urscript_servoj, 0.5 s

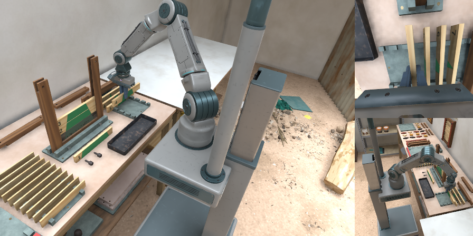R joints 39 43 27 105 -30 39 -84, 538 -163 86, -1 0 -100, 100 -1 -1, 11. Torso joints 536. Base. Camera -167 770 827, 30 -74 -60, -89 -45 10
servoj([0.6831, 0.7548, 0.4729, 1.8301, -0.5159, 0.6874, -1.4715])
rq_move(229)
set_torso([0.536])
set_base([0.000, 0.000, 0.0000])

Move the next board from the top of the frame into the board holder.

servoj([0.6326, 0.8546, 0.4051, 1.8233, -0.5736, 0.5844, -1.4240])
rq_move(255)
set_base([0.000, 0.000, 0.0002])
